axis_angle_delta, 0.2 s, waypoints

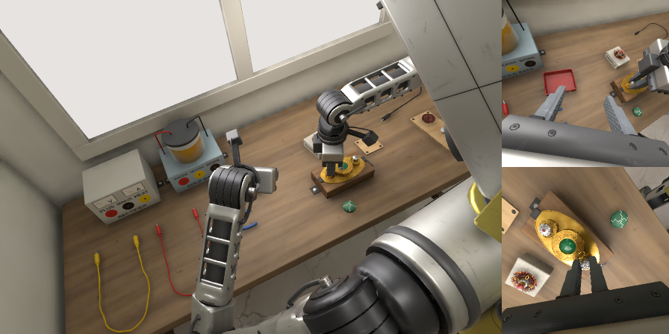R 403 -40 70, 0 0 -100, -79 61 0, 15. L 425 152 173, 52 -46 -72, -66 -75 1, 66. Base. Camera 4 308 737, 61 -20 -77, -49 -86 -16

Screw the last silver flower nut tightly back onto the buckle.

right position: 0.0 0.0 0.0; rotation: 0.68 0.04 0.73 0.2; gripper: 0.0
base: 0.0 0.0 0.0
